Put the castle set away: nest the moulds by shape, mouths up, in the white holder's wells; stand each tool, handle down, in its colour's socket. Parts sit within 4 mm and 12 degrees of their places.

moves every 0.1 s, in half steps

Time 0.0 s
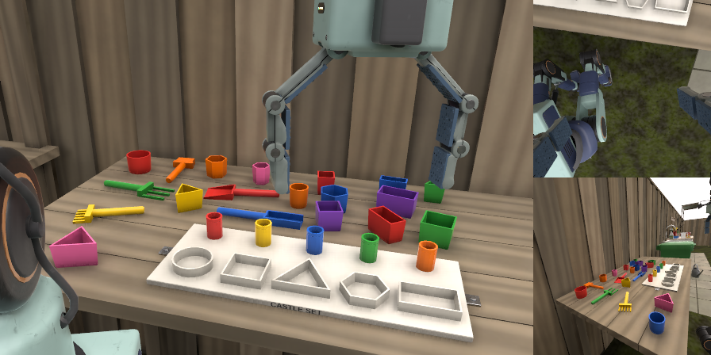C523 R523543347500600495599501513138e459451294

hold
B503501495
B512504483
B525508466
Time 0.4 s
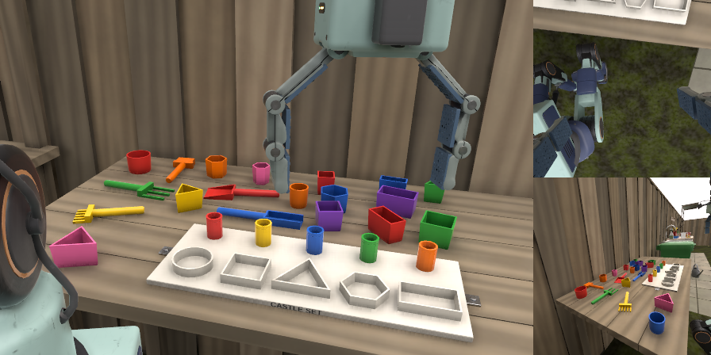C523 R523543347500600495600501509138e458451296

B536512451
B544514440
B549514434
B550514432
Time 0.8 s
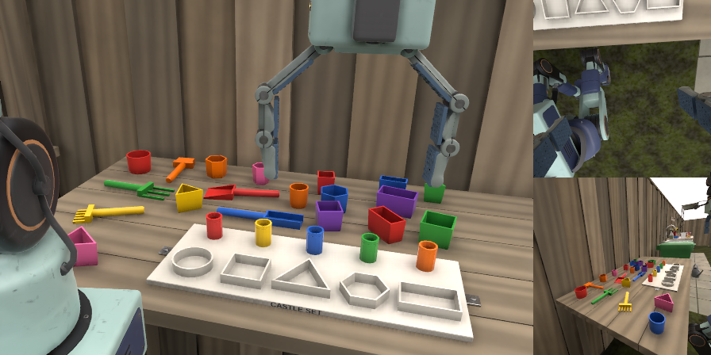C523 R521543352499600495600501491138e448451312

B547514435
B542513442
B534511454
B523507468
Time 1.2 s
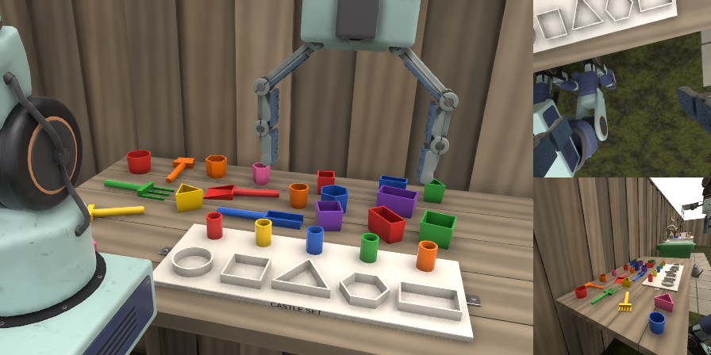C523 R520543357498600495597501475138e442451330

B510503485
hold
hold
hold
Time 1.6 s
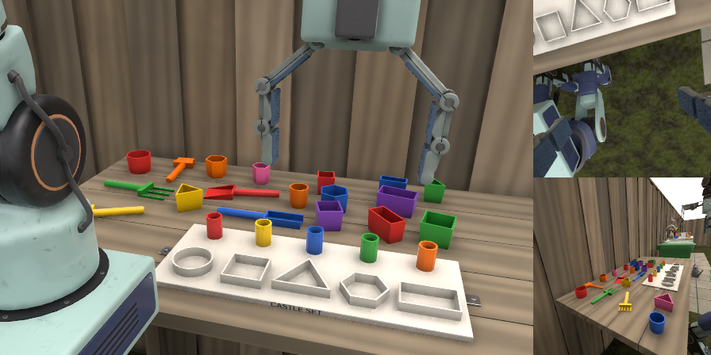C523 R521543356498600495596501474138e441451332

hold
hold
R503506520
R508512544500502500460
R511520570500508500460
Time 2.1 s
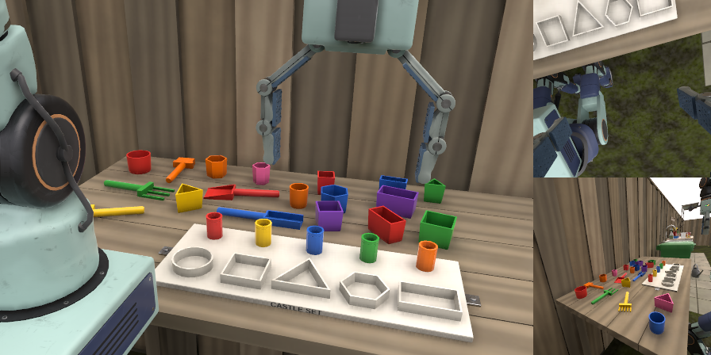C523 R521544361498600495596501473137e443450336

R513524588499514498460
R516528599499520498460
R516528604501524498460
R517530601501526498469
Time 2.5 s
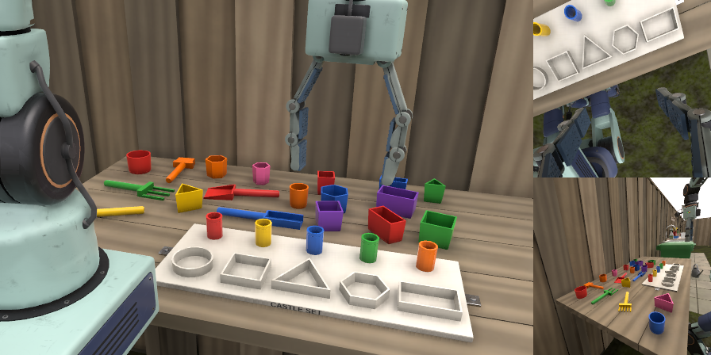C523 R524549378498600495593500462095e447448361

R517528601503526497500
R517528601503526497500
R517528601503526497500
R518530603502526499500
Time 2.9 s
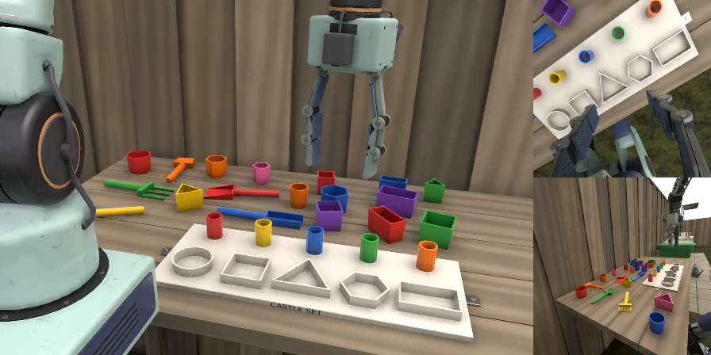C523 R527556400499600496584499445071e450453384

R518530603502526499500e513538588
R515528602503526497500e509540580
R515528602503526497500
R515528602503526497500
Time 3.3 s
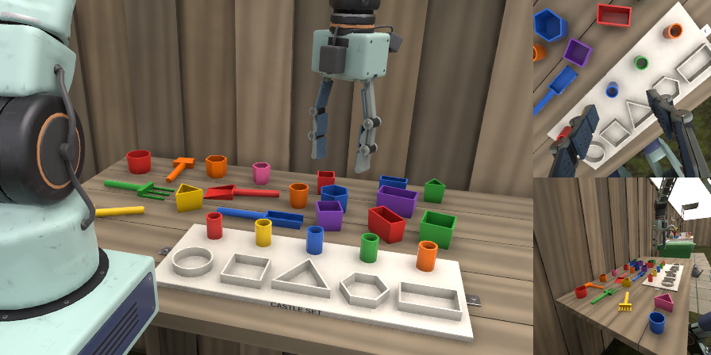C523 R531562423499600497571499430071e453462403

R517528601502526499500
R517528601502526499500
R518530603503526497500
R515530602503526497500e515558556
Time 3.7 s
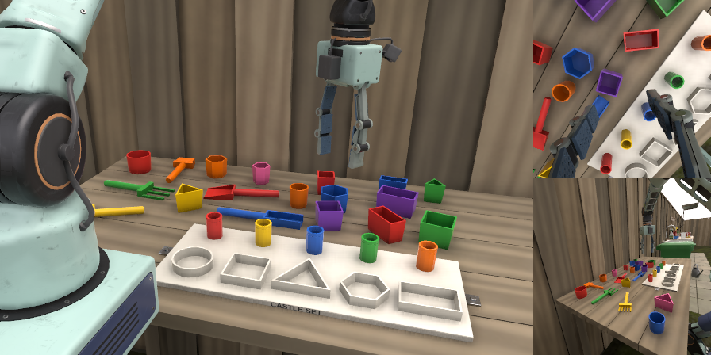C523 R535570448499600498554499416071e458473416

R516534597503524497500e519562553
R515548585504518499500e523560546
R512556567504512499500
R509552539502506499500
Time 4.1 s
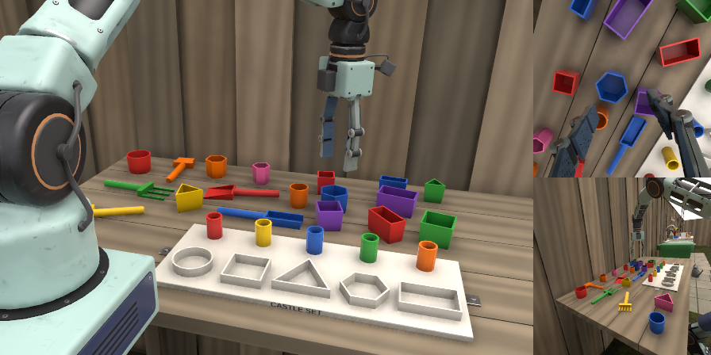C523 R538580466499600499541500409071e462487427

R503540518
R502522506
hold
hold
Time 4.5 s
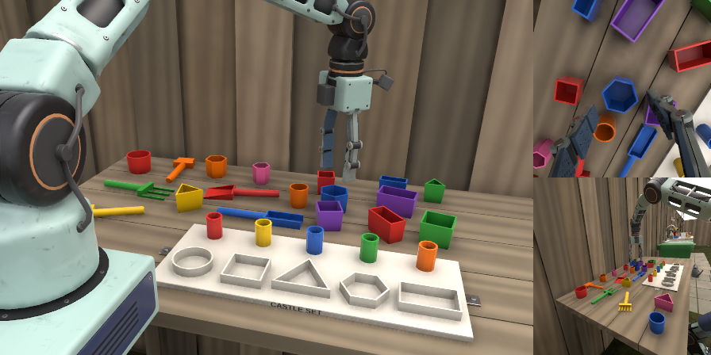C523 R538586468499600500541500409071e464491429

hold
R497512503
R495528503499502498500
R495538503
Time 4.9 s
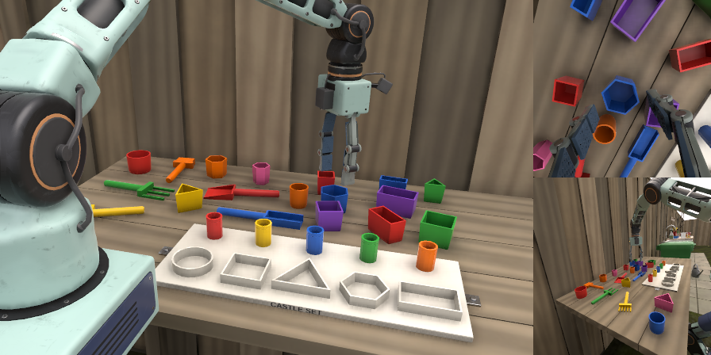C523 R538589469500600500540500408071e463491430

R497540503502500499500
R501536502
R502530499
R500522500
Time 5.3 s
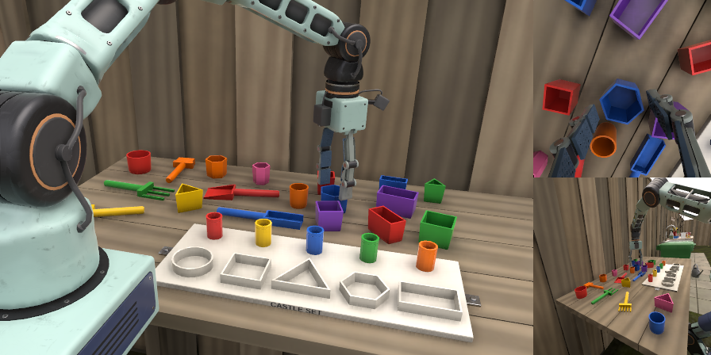C523 R537596469500600500540500408071e464494431

R500516500
hold
R500502500
R500500500500500500480
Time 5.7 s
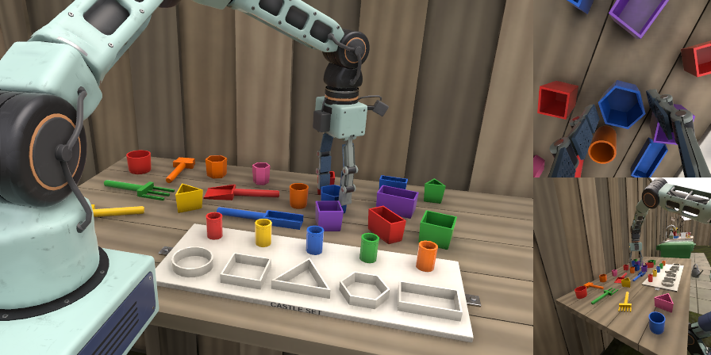C523 R537599469500600501540500408071e465495431

hold
hold
hold
hold
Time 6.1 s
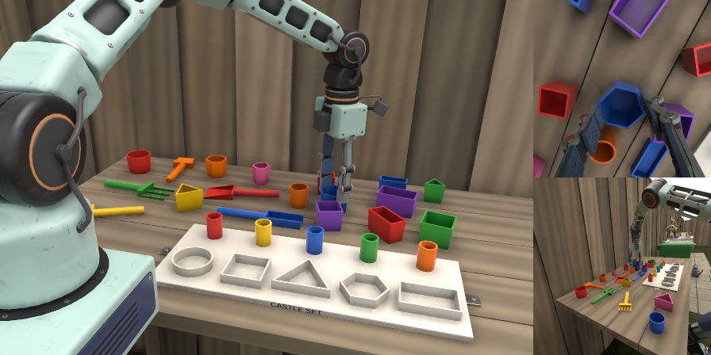C523 R537599469500600501540500408053e465495431

R500500500500500500496
hold
hold
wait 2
R500478500
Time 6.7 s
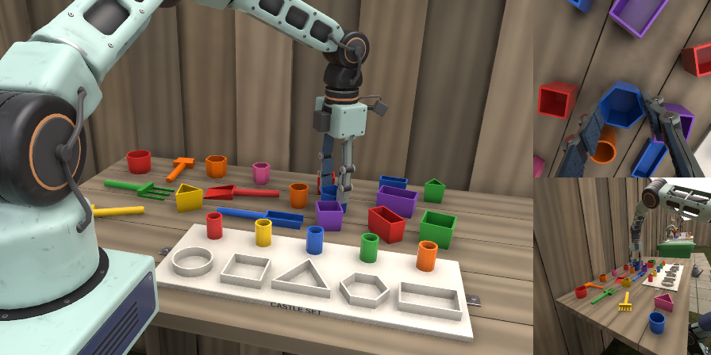C523 R537598469500600500540500408053e465495431

R499452498
R501426487500496500500e485468483
R500416471500492500500
R499426444500490500500
